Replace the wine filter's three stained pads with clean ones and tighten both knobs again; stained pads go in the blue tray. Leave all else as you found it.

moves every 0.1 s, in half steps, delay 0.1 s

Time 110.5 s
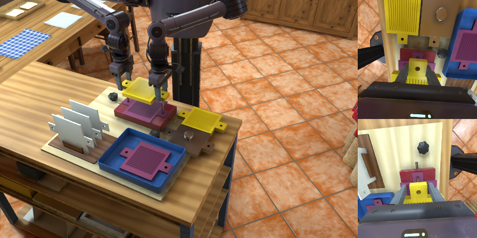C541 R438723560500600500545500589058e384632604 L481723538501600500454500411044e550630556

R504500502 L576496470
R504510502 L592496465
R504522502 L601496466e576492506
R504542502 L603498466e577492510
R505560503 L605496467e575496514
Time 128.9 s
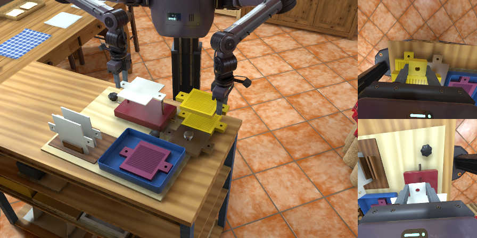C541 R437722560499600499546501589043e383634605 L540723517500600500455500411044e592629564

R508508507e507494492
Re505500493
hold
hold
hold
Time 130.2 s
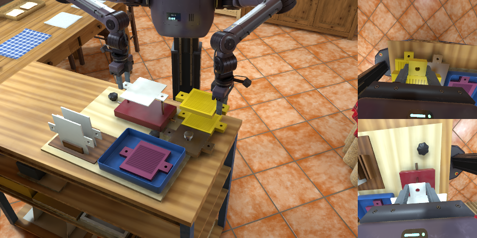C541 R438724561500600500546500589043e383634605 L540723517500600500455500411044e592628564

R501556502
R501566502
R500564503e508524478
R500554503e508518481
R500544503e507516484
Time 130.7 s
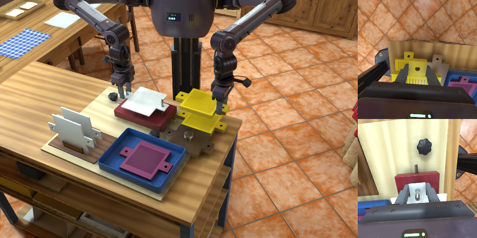C541 R438740561500600500546500589043e384640600 L540723517500600500455500411044e592628564

R501530502
R501516502
R500506503
R500502503
hold
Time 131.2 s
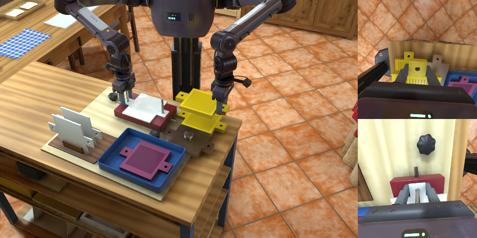C541 R438746561500600500546500589043e384642599 L540723517500600500455500411044e592628564

hold
hold
R501500502500500500515
hold
hold
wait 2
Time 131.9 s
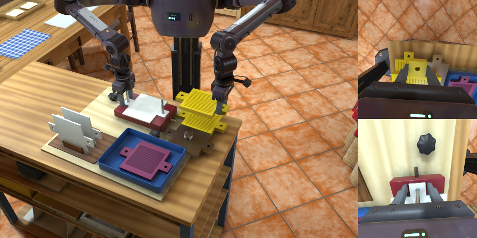C541 R438747561500600500546500589058e384642599 L540723517500600500455500411044e592628564

hold
R500490503 L494496505
R498478504 L486496508
R488456504 L470496517
R471432505498500501500 L449496523
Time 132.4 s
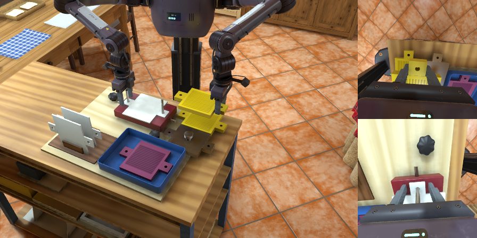C541 R437742561500600500546500589058e383641601 L537723518500600500455500411044e590628563

R457424504495500504500 L429496529
R449432500489500506500 L414496536e443498479
R445448493480500511500e481492553 L406496537e435496480
R445462485474500516500 L405496538e433502480
R450474479470500517508 L408496538e432504483
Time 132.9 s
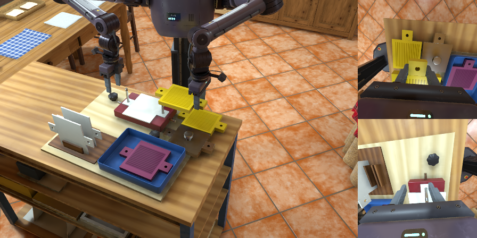C541 R423725559493599485545517588058e376638618 L513723527501600500455500411044e575628558

R450482476468500518500 L409496537
R452490475467500519500 L408496538
R454498475465500518500 L408496538
R459506474465498518500 L415496535
R462510474465498518500 L427498530
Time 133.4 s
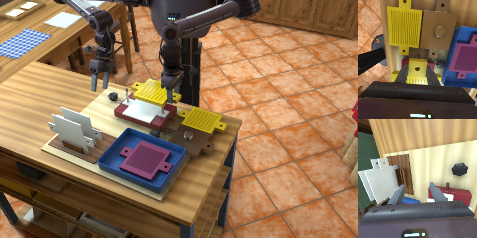C541 R409724552478587455539550577066e372647632 L487722537501600500455501411044e555630555

R462510474465500518500 L446500523
R463508476467500516500 L468500515
R467506478468500515500e504532569 L486498508
R471506480473500514500e505518555 L497498505e491496502
R469506481473500514500e505506545
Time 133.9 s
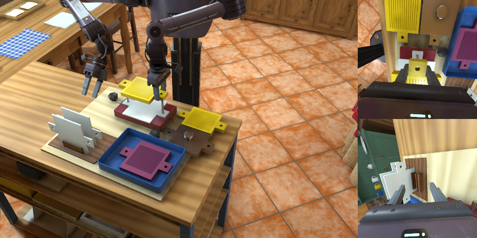C541 R399727545467567433530575560066e372656648 L478723540501600500455500411044e547630556

R469502484474500513500e505498522
R472502484476500512500e498496491
R473502483476500512500
R475506482474498513500
R468506477470500514500
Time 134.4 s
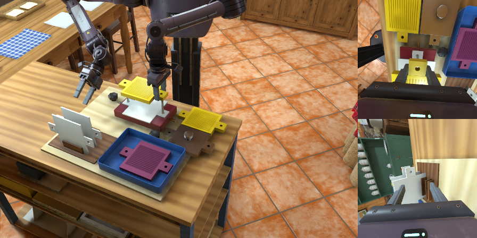C541 R391729540460546421521589541066e372656646 L478723540500600500455500411044e547630556

R466508473467500516500e503534423
R467512468465500518500e509556421
R467518465465500518500
R470518463465500518500e523572430
R474516464468500515500e527572445
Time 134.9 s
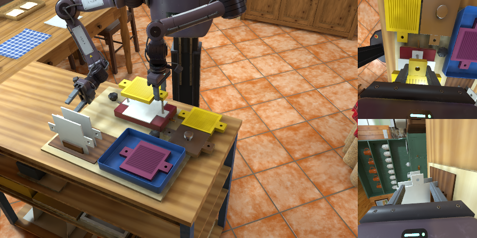C541 R381734530455513411505599512066e375670626 L478723540500600500455500411044e547630556

R483512475478502510500e524556466
R490504488487502506500e516534482
R497500497494500502500
hold
hold
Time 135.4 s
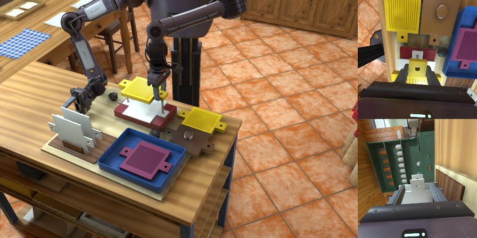C541 R378736526455500411500600500066e378678622 L478723540500600500455500411044e547630556

hold
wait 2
L504496502
R504496502
hold
hold
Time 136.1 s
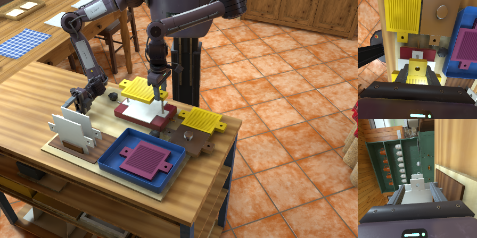C541 R378736526455500411500600500066e378678622 L478723540500600500455500411044e547630556

R502498499 L503502500501502502500
R498498494 L503512500
R494496487 L501534502
R491496482 L503554503
R489498480 L503562503
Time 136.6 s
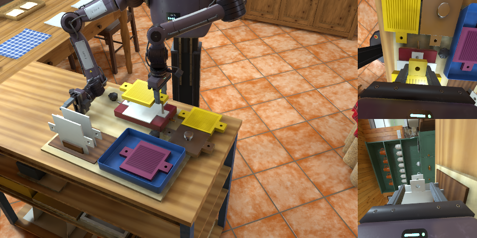C541 R376736523455500411500600500066e378678621 L479731540501600501454501411044e546634555

R493498482 L501562502
R496496488 L501550502
R498498494 L503536503
L503522503500500503500
L503512503
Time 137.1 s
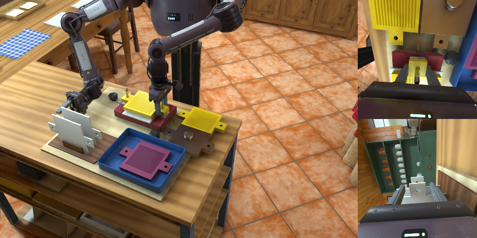C541 R374736520455500411500600500066e379678620 L478744540500600500454501411044e544642554

R503496503 L503504503
L503500503
hold
R501498502498500501466
hold
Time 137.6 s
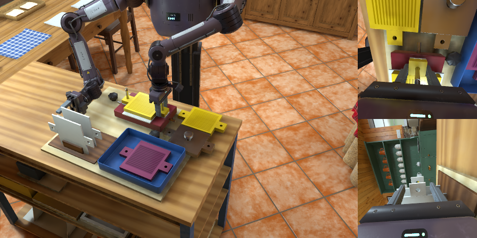C541 R374736520455500411500600500066e379678620 L479745540500600500454500411044e544643554

hold
hold
hold
hold
hold
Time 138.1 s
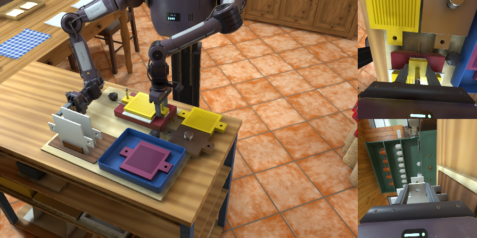C541 R374736520455500411500600500043e379679620 L479745540500600500454500411044e544643554

L501498502
hold
hold
hold
L503498503500500500514
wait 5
R504492502 L503492500
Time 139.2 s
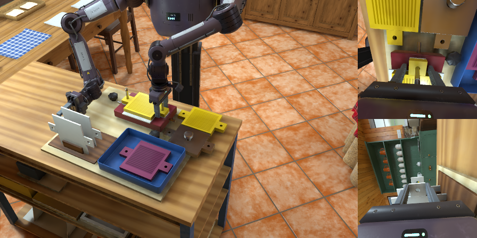C541 R374736520455500411500600500043e379679620 L478745540500600500454501411058e544643554

R504482502 L504480502
R503466503 L513466500
R503448503500500500500 L529454497e527468502
R509440505505500496500 L553452493e547464501
R522448511512500493500 L578462489e570470501
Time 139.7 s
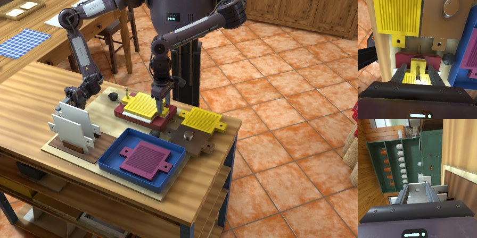C541 R374728520455501411500600501043e377675623 L483737539500600500454500411058e548638554

R535460521520500489500 L594474483e579478503
R543472527527500486500 L601482483e585486506
R545482531530500483500 L604490483e584488512
R544486536532498482500 L606496482e583488518
R540488537530498483500 L599500482
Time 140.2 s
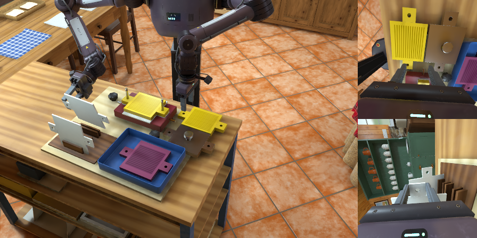C541 R385720527457530415514595526043e372659640 L512732533500600500454500411058e576631557

R536490535527500486500 L588502486
R533494532526500487500 L581506486
R532494531526498487500 L568516486
R532494531526498487500 L557528491
R531496532526500487500 L551536493
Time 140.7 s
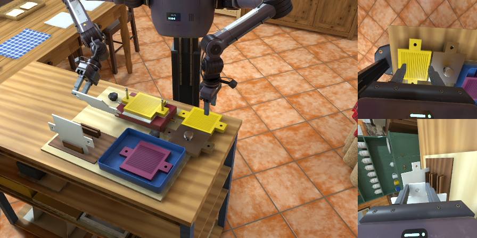C541 R394717536463555425525584548043e372653648 L532735529500600501454500411058e591633562

R533496532527500489500 L543550493e514520502
R538496531528500487500 L536562494498498501500
R543498532532502485500 L527554496
R548500531533502484500 L519538498e512536498
R550502527533500484500 L511520501e506530498
